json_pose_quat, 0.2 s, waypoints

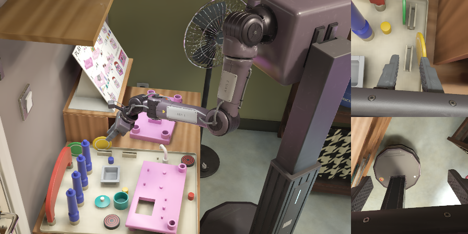R 410 -170 1220, 0 0 -100, 0 -100 0, 110. L 392 539 879, 32 48 -82, 85 -53 2, 30. Base. Camera -754 1027 1995, 64 -45 -63, -53 -85 7
{"right": {"position": [0.410, -0.170, 1.220], "rotation": [0.000, 1.000, 0.000, -0.001], "gripper": 0.110}, "left": {"position": [0.392, 0.539, 0.879], "rotation": [0.138, -0.834, -0.463, -0.266], "gripper": 0.030}, "base": [0.000, 0.000, 0.000]}

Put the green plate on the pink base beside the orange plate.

{"right": {"position": [0.410, -0.169, 1.220]}, "left": {"position": [0.408, 0.588, 0.872], "rotation": [0.151, -0.822, -0.479, -0.268]}}
